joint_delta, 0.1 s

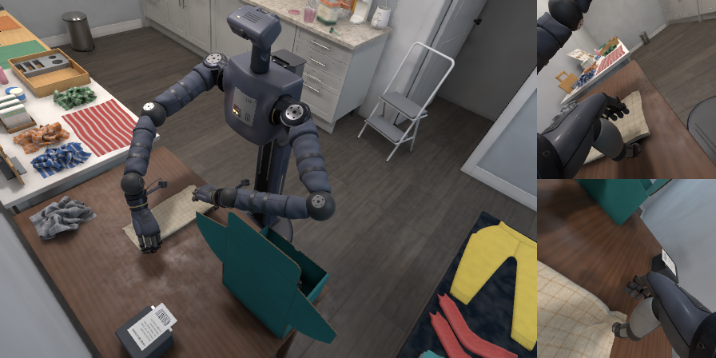R joints 74 2 -90 49 97 -47 -51, 632 93 52, 18 -5 -98, 7 100 -4, 60, tips 15 9 124, 21 84 125, 4 84 125, -12 84 121, -28 86 109. L joints 60 57 -91 118 97 -33 -42, 365 84 51, -4 -22 -97, -8 97 -22, 59, tips 15 -10 124, 21 -84 126, 4 -84 125, -12 -85 122, -28 -86 109. Torso joints 705. Base. Camera 868 768 1057, -55 -44 -71, -70 71 11

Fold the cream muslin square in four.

R518524491542517519545501t500500500i500500500m500500500r500500500l501500501 L548501487533433473620501t500500500i500499500m500500500r500500500l500500500 T499
